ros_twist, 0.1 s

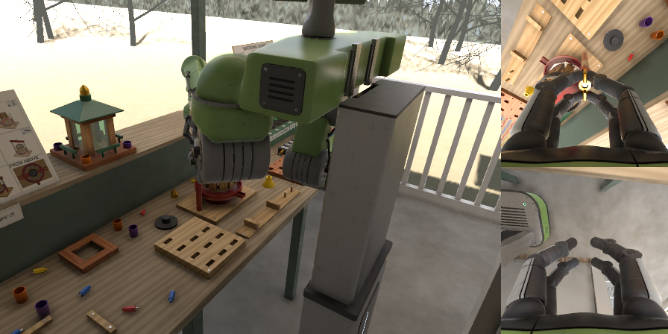R 113 -583 113, 0 -1 -100, 10 -99 1, 19, tips 19 -18 146, 18 17 146, -18 18 147, -18 -17 147. L 526 -225 297, 0 0 -100, 76 65 0, 0, tips 18 8 146, 18 -7 146, -18 -7 146, -18 9 146. Base. Camera -246 657 785, 47 -76 -44, -84 -55 5

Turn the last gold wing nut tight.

right_twist: {linear: {x: 0.000, y: 0.000, z: 0.000}, angular: {x: 0.00, y: 0.00, z: 0.00}}
right_gripper: {position: 0.019}
right_thumb: {thumb_x: 0.000, thumb_y: 0.000, thumb_z: 0.000}
right_index: {index_x: 0.000, index_y: 0.000, index_z: 0.000}
right_middle: {middle_x: 0.000, middle_y: 0.000, middle_z: 0.000}
right_ring: {ring_x: 0.000, ring_y: 0.000, ring_z: 0.000}
left_twist: {linear: {x: 0.000, y: 0.000, z: 0.000}, angular: {x: 0.02, y: 0.01, z: -1.04}}
left_gripper: {position: 0.000}
left_thumb: {thumb_x: 0.000, thumb_y: 0.000, thumb_z: 0.000}
left_index: {index_x: 0.000, index_y: 0.000, index_z: 0.000}
left_middle: {middle_x: 0.000, middle_y: 0.000, middle_z: 0.000}
left_ring: {ring_x: 0.000, ring_y: 0.000, ring_z: 0.000}
cmd_vel: {linear: {x: 0.000, y: 0.000}, angular: {z: 0.00}}
